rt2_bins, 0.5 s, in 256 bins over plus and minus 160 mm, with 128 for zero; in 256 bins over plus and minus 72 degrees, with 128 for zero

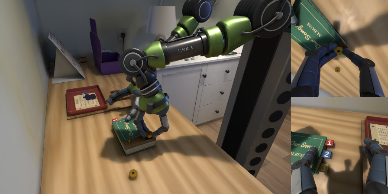R 549 41 52, 75 36 -56, 48 -87 9, 120, tips 0 -69 146, 12 68 147, -12 68 147. L 453 210 59, 7 -5 -100, -86 51 -8, 12, tips 0 15 144, 12 -14 146, -12 -13 146. Base. Camera 543 636 423, -15 -87 -47, -99 16 2

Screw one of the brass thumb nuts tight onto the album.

0 128 128 128 128 128 128 19 128 128 128 128 128 128 128 128 128 130 128 128 128 128 24 255 128 128 128 128 128 128 128 128 128 128 128 128
